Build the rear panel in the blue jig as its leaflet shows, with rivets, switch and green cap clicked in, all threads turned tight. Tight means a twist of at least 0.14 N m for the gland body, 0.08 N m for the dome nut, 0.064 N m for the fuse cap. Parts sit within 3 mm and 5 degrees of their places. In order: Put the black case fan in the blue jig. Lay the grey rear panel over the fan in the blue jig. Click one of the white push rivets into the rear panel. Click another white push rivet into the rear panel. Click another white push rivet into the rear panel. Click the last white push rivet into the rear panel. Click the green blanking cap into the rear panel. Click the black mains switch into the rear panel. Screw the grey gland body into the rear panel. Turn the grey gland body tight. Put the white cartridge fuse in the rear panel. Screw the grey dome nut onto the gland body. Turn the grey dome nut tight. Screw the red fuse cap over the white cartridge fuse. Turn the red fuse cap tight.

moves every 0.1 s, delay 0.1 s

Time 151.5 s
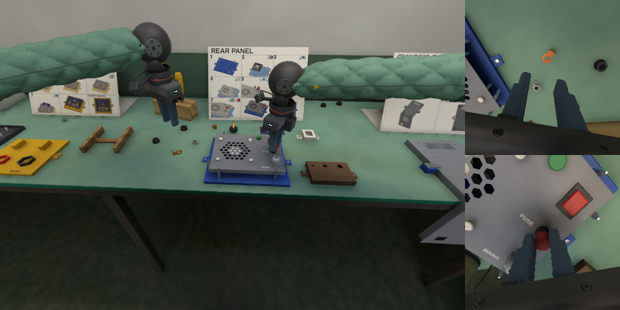C542 R535600373500600500561500579018e651529327 L453581382500600500421500562030e341539326 E503541

R500503499
R500501499500503500500
R500501499500521500500
R501501498500541500500e498500502
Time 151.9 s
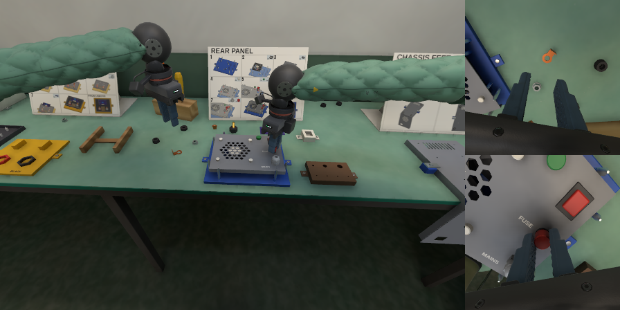C542 R535601373500600501566500575018e651530327 L453581382500600500421500562030e341539326 E503541

R501501499500550500500
R501501499499552500500e498497502
R501501499500553501500
R501501499500554500500e497497502
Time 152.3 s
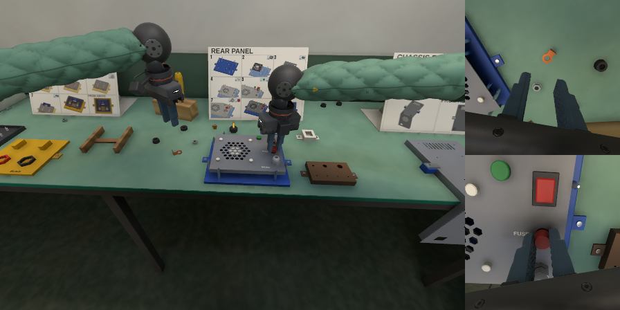C542 R535601373500600500599500513018e651528327 L453581382500600500421500562030e341539326 E503541

R501501499500554500500
R501501499500552501500e496497502
R501501499500552501500
R501501499500552500500
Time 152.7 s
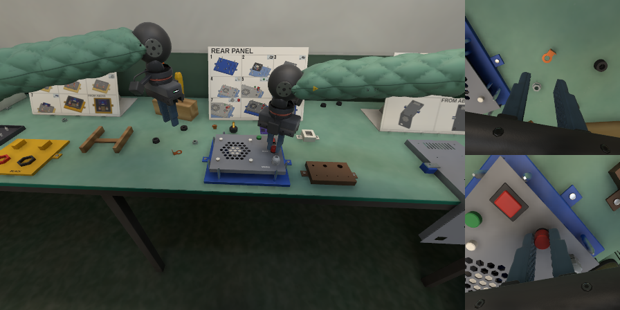C542 R535601373500600500578500438018e650525327 L453581382500600500421500562030e341539326 E503541

R501501499500552500500e498499502
R501501499500553500500
R501501499500554500500e496495502
R501501499500553500500
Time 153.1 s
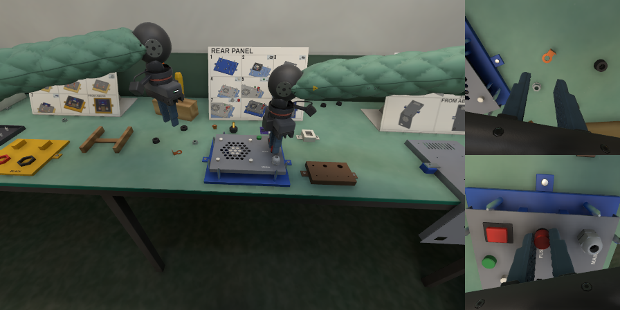C542 R535601373500600500512500401018e650523326 L453581382500600500421500562030e341539326 E503541

R501501498500552500500
R501501498500553500500e496495502
R501500498500552500500
R501500498500552500500
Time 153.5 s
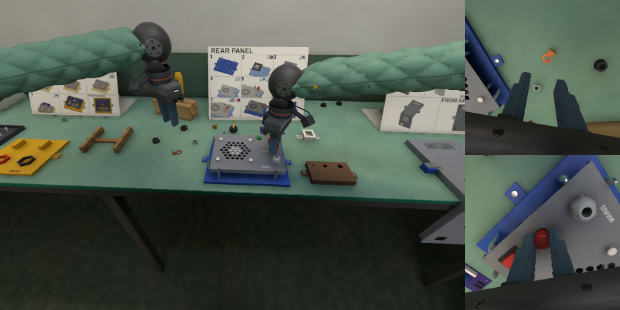C542 R535601373500600500431500427018e649519326 L453581382500600500421500562030e341539326 E503541

R501500498500552500500e494495503
R501500498500553500500
R501500498500552500500
R501500499500552500500e493494503
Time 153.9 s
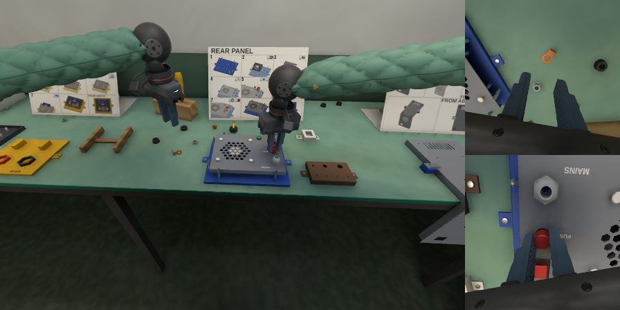C542 R535601373500600500401500486018e648517325 L453581382500600500421500562030e341539326 E503541

R501500499500553500500
R501500499500552500500
R501500499500553500500e493494503
R501500499500553500500
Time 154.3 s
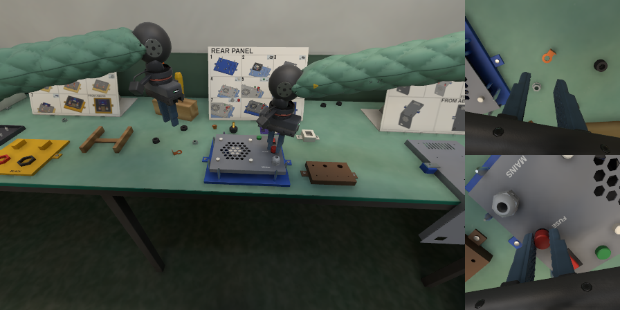C542 R535601373500600500420500560018e648513325 L453581382500600500421500562030e341539326 E503541

R500499499500552500500
R500499499500549500500e493493503
R501499499500530500500
hold
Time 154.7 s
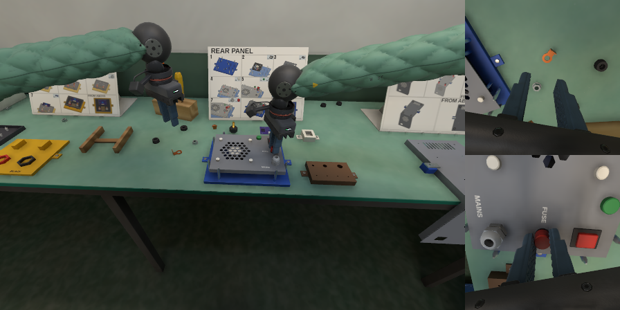C542 R535601373500600500480500598018e646509325 L453581382500600500421500562030e341539326 E503541

R501499499500502500500
hold
hold
R501499499500499500510
R501499499500499500509
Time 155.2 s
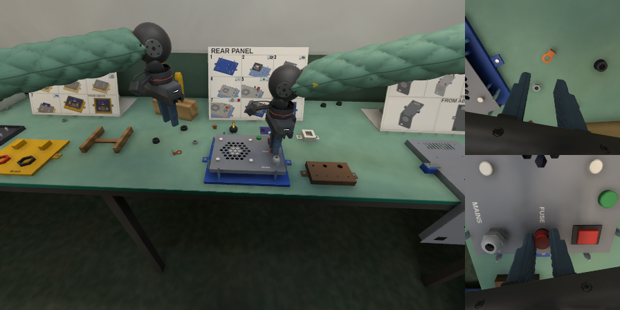C542 R535601373500600500484500599018e646508324 L453581382500600500421500562030e341539326 E503541

R501499499500500500500
hold
R500499499500497500500
R500499499500478500500
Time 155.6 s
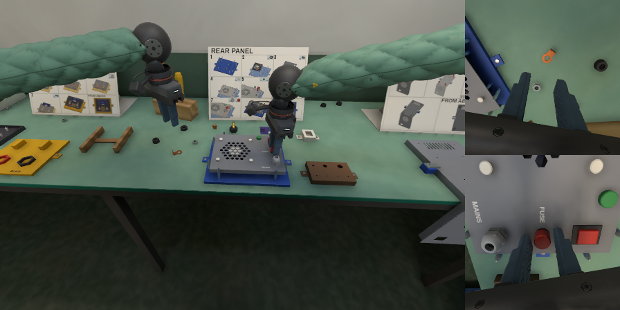C542 R535601373500600500484500599027e646508324 L453581382500600500421500562030e341539326 E503541

R501499499500458500500e501511504
R501499499500447500500
R501499499500447500500
R501499499500447500500e501512504
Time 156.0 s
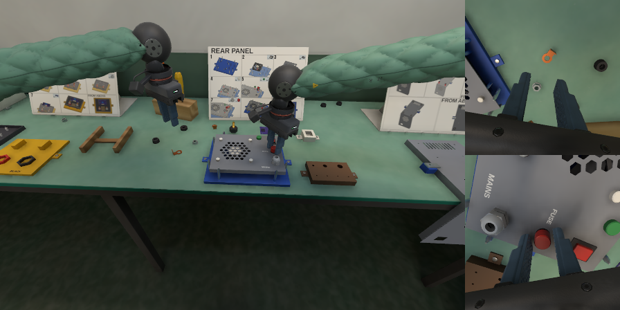C542 R535601373500600500436500577027e647511325 L453581382500600500421500562030e341539326 E503541

R500499499500447500500
R500498499500447500500
R501499499500446500500e501512504
R501500499500447501500
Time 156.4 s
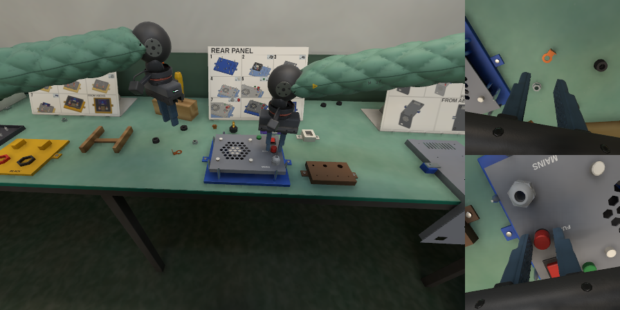C542 R535601373501600500400501499027e648516326 L453581382500600500421500562030e341539326 E503541

R500498499500446501500e501510503
R501499499500446500500
R501499499500447500500e499510504
R501499499500447500500
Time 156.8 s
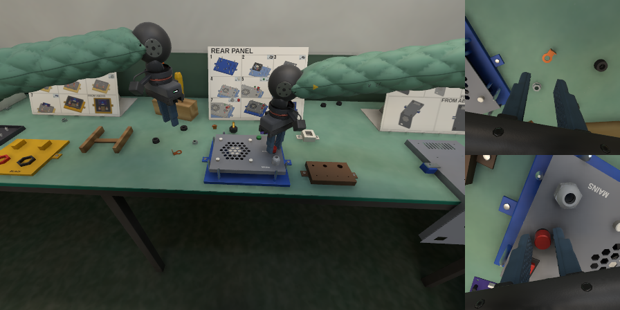C542 R535601373500600500432500427027e649520326 L453581382500600500421500562030e341539326 E503541

R500498499500447500500e501509503
R500499498500445500500
R500499499500446500500e499510504
R501499499500446500500
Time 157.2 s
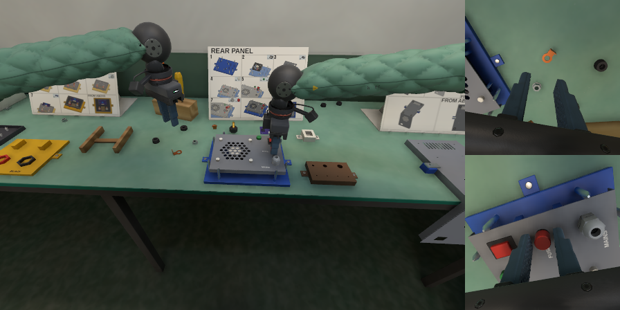C542 R535601372500600500506500400027e650523326 L453581382500600500421500562030e341539326 E503541

R501499499500451500500e499507503
R501499499500468500500
hold
hold
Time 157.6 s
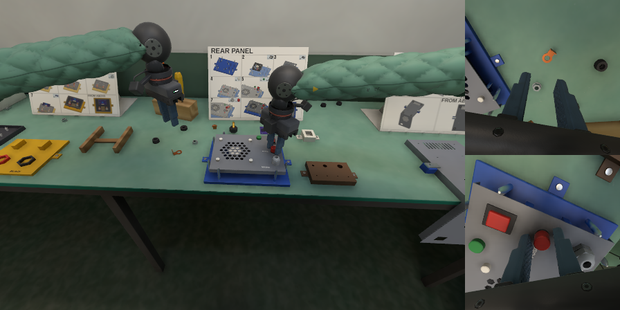C542 R535601372501600500558500419027e650524326 L453581382500600500421500562030e341539326 E503541

hold
R500499499500500501473
hold
R501499499500500500500
hold
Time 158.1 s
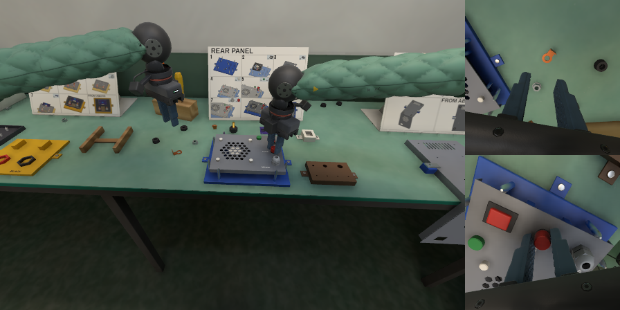C542 R535601373500600500559500419018e650524326 L453581382500600500421500562030e341539326 E503541

R501499499500512500500
R501499499500534500500
R501499499500549500500e497497502
R501499499500553500500
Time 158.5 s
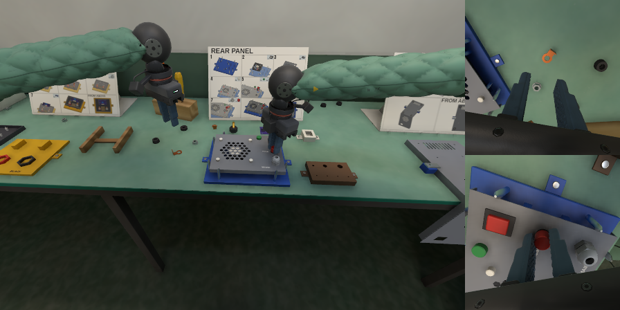C542 R535601373500600500539500408018e650524326 L453581382500600500421500562030e341539326 E503541

R501499499500553500500e494495503
R501499499500553500500
R501499499500555500500e494495503
R501499499500554500500
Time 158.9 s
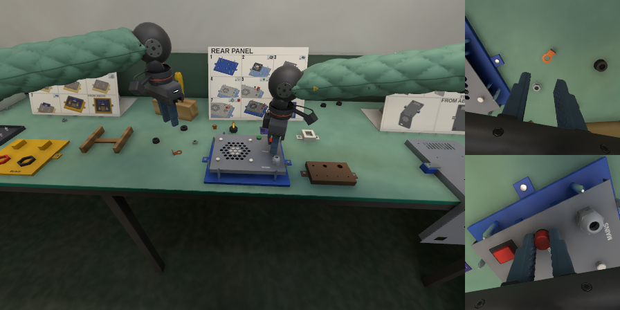C542 R535602373500600500462500407018e650521326 L453581382500600500421500562030e341539326 E503541

R501499499500554500500e496495502
R501499499500554500500
R501499499500553500500e495493502
R501499499500554500500
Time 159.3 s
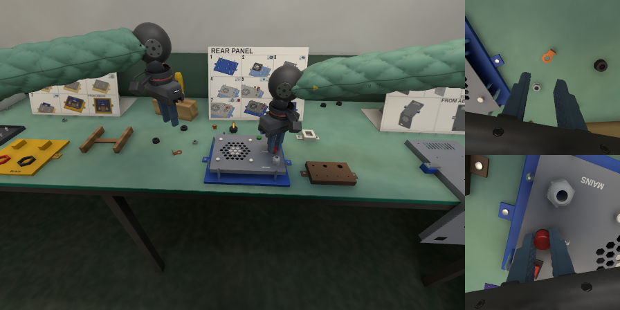C542 R535602373500600500407500463018e649518326 L453581382500600500421500562030e341539326 E503541

R501499499500553500500
R501499499500554500500e496495502
R501499499500555500500
R501499499500554500500e494493502
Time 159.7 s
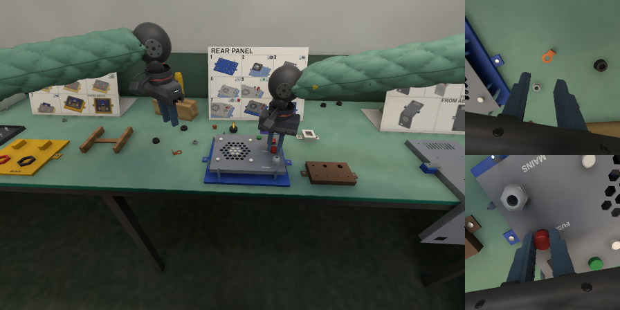C542 R535602373500600500413500550018e647513325 L453581382500600500421500562030e341539326 E503541

R501499499500554500500
R501499499500554500500e494492502
R501499499500541500500
R501499499500521500500
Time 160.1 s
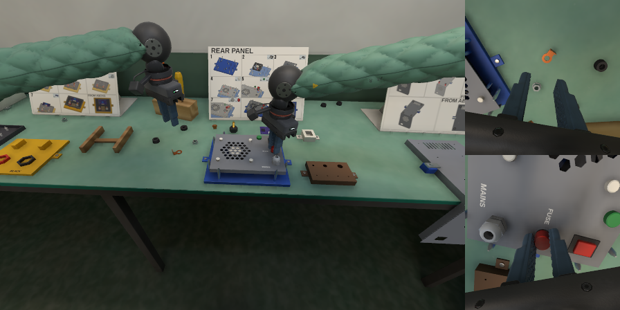C542 R535602373500600500466500594018e646509325 L453581382500600500421500562030e341539326 E503541

hold
hold
R501499499500500500510
R501499499500500500509
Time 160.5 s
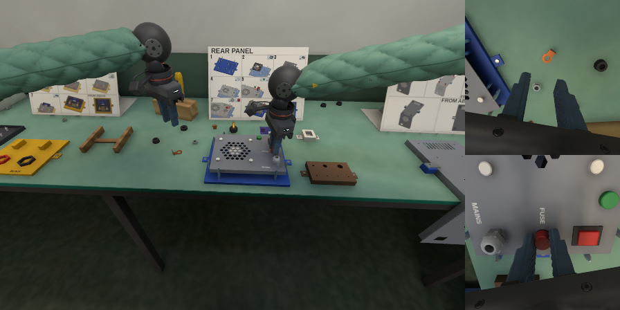C542 R535602373500600500484500599018e646508325 L453581382500600500421500562030e341539326 E503541

hold
hold
R500498499500496500500
R500498499500477500500
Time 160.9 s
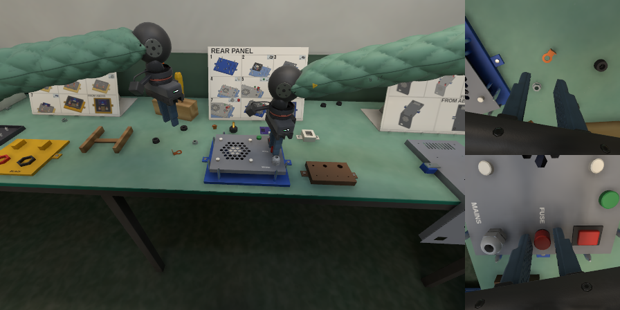C542 R535602373500600500484500599027e646509325 L453581382500600500421500562030e341539326 E503541

R501499499500458500500e501511504
R501499499500449501500
R501498499500446501500e501512504
R501499499500447500500
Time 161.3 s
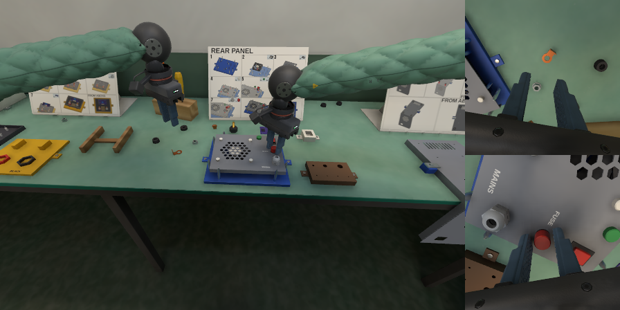C542 R535601373500600500429500571027e647512325 L453581382500600500421500562030e341539326 E503541

R500499499500447500500
R500499499500446500500e501512504
R501499499501446500500
R501499499500447500500e502511503
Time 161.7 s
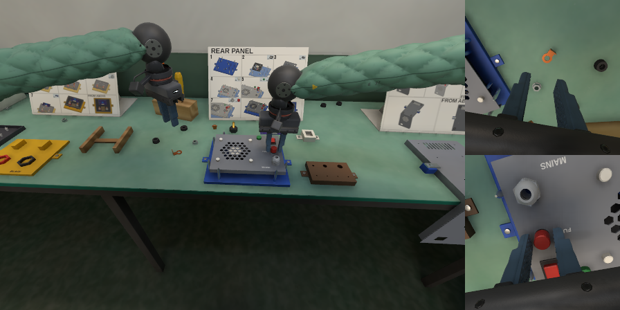C542 R535602373500600500400500497027e648516326 L453581382500600500421500562030e341539326 E503541

R501499499500448500500
R501499499500447501500e500510503
R501499498500447501500
R500498499500447500500
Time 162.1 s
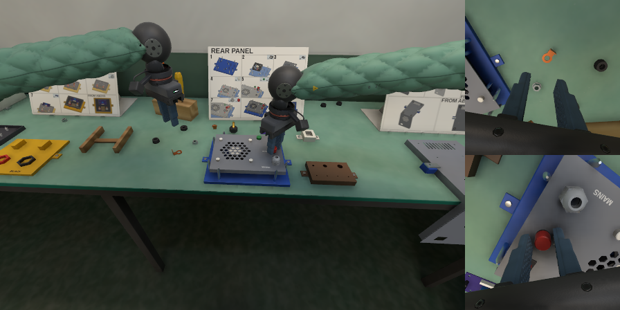C542 R535602372500600500440500420027e649520326 L453581382500600500421500562030e341539326 E503541

R500499499500447500500e499509504
R500499499500447500500
R501498499500446500500
R501499499500446500500e500509503
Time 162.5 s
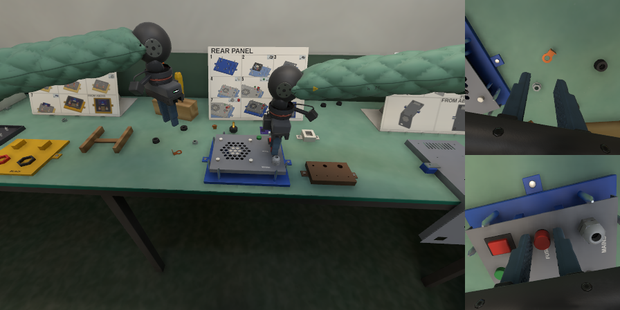C542 R535602372500600500506500400027e650522326 L453581382500600500421500562030e341539326 E503541

R501499499500451500500
R500499499500469500500
R500499499500489500500
hold
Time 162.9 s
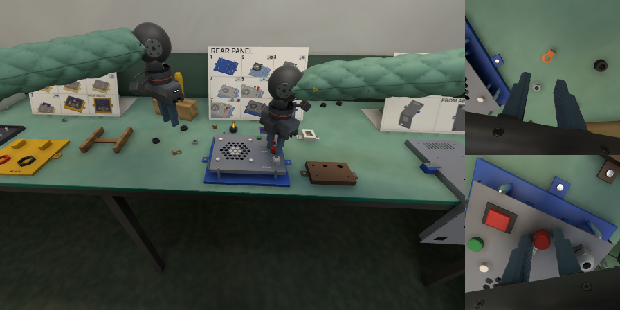C542 R535602372500600500559500419027e650525326 L453581382500600500421500562030e341539326 E503541

hold
R501499499500500500473
hold
hold
hold
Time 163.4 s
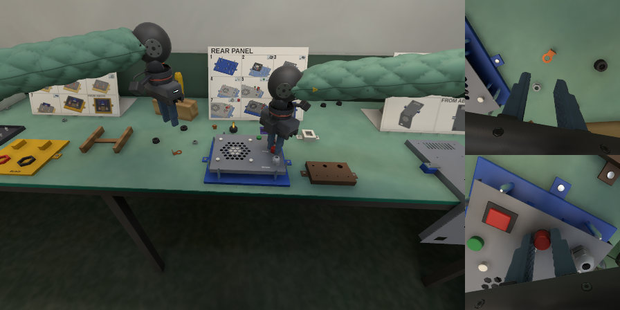C542 R535602373501600500559500420018e650525326 L453581382500600500421500562030e341539326 E503541

R500498499500504501500
R500499499500523501500
R501499499500542500500e496495502
R501499499500551500500
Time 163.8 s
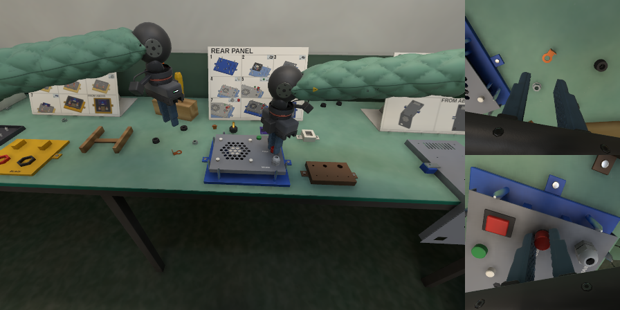C542 R535602372500600500539500408018e650525326 L453581382500600500421500562030e341539326 E503541

R500499499501553500500
R501499499501553500500e496496502
R501499499500552500500
R501499499500554500500e496495502
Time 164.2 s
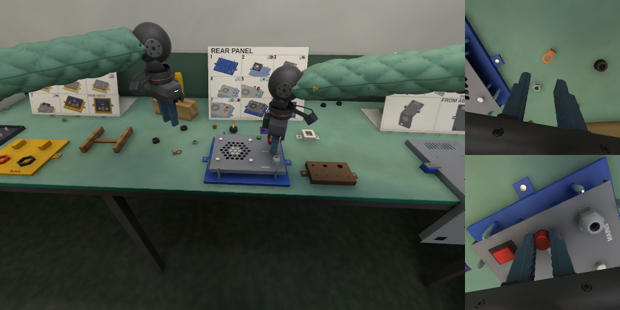C542 R535602372500600500462500407018e650522326 L453581382500600500421500562030e341539326 E503541

R500499499500553500500
R500499499500553499500
R501499499500553499500e496493502
R501499499500553500500
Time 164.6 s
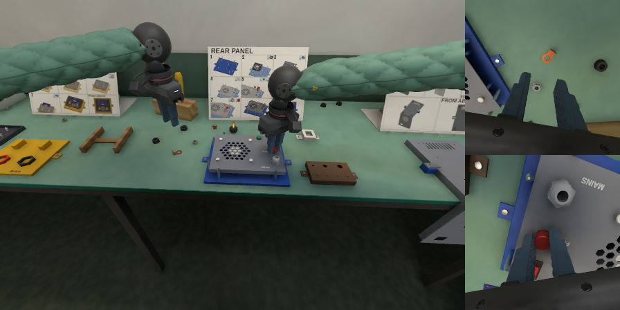C542 R535602372500600500407500463018e649519326 L453581382500600500421500562030e341539326 E503541

R501499499500553500500
R501499499500553499500e494493503
R501499499500554499500
R501499499500554500500e494492502
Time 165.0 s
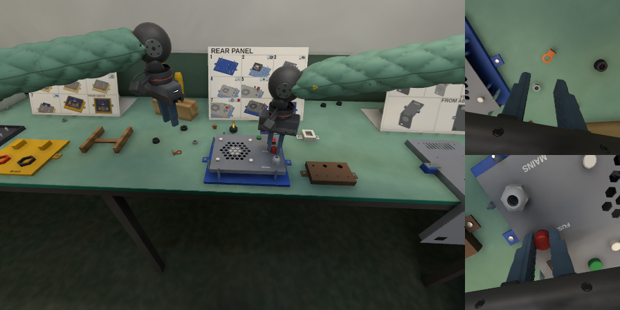C542 R535602373500600500413500550018e648514325 L453581382500600500421500562030e341539326 E503541

R501499499500551500500
R501499499500544499500
R501499499500534500500
R501499499500525500500e495497503
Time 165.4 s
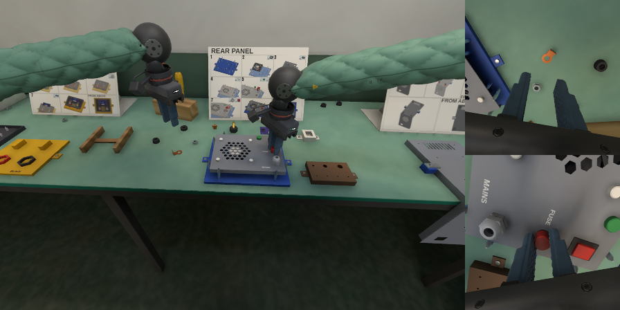C542 R535602373500600500455500590018e647511325 L453581382500600500421500562030e341539326 E503541

R501499499500519500500
R501499499500514500500
R501498499500511500500
R501498499500507500500
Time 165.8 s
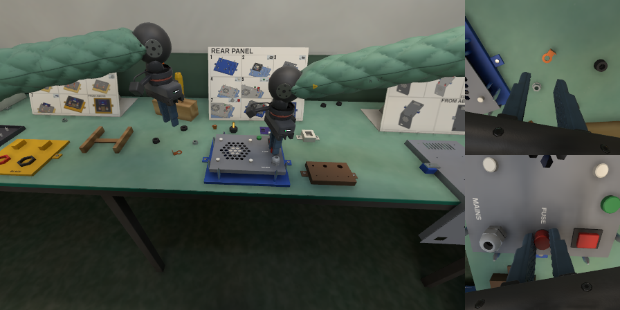C542 R535602373500600500480500598018e646509325 L453581382500600500421500562030e341539326 E503541

hold
hold
R500498499500500500510
hold
hold
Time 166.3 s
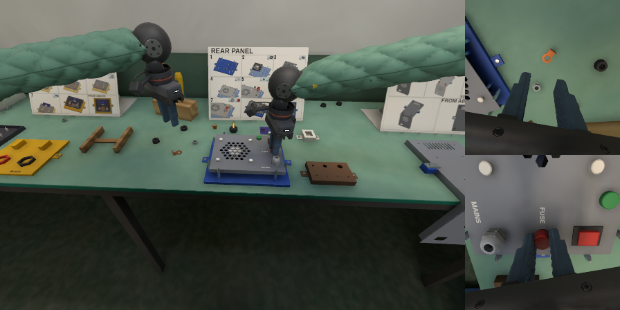C542 R535602372500600500484500599018e646509325 L453581382500600500421500562030e341539326 E503541

R501499499
R501499499
R501495499
R501490499
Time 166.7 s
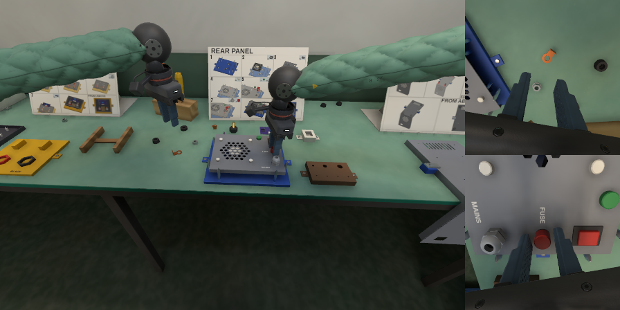C542 R535601372500600500484500599028e646509324 L453581382500600500421500562030e341539326 E503541

R501486499
R501484499
R501479499
R505474499500499500500e501490494
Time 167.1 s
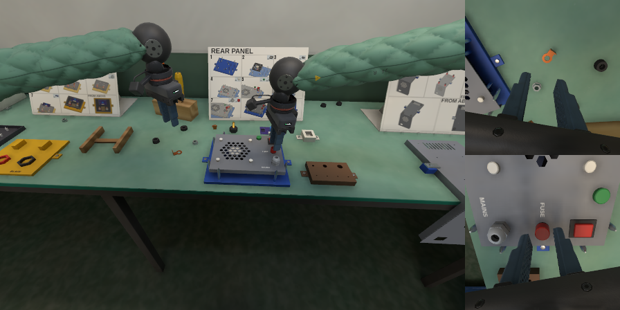C542 R535596373500600500484500599028e646507323 L453581382500600500421500562030e341539326 E503541

R516469498500495500500e510492486
R528468497500491500500e521498479
R539474496500488500500e528506475
R546482497500487500500e531510472
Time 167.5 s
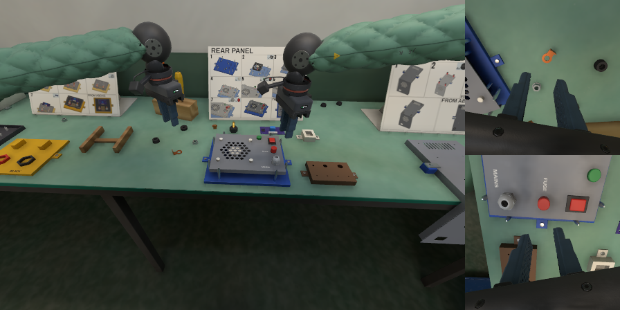C542 R546582372500600500472500596028e655504313 L453581382500600500421500562030e341539326 E503541

R549487497500486500500e530513471
R546488497500486500500e526513473
R535490497500489500500
R524493498500493500500
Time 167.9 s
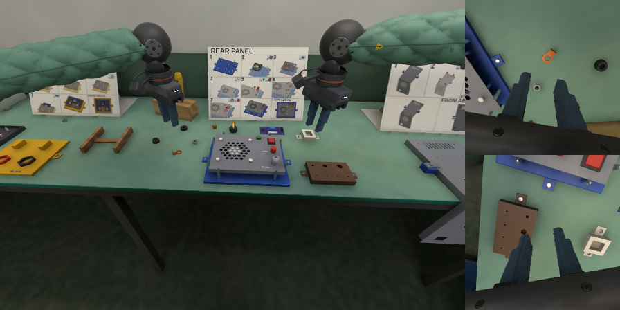C542 R563578371499600500456500590028e665507302 L453581382500600500421500562030e340539326 E503541

R511496499500496499500
hold
hold
hold
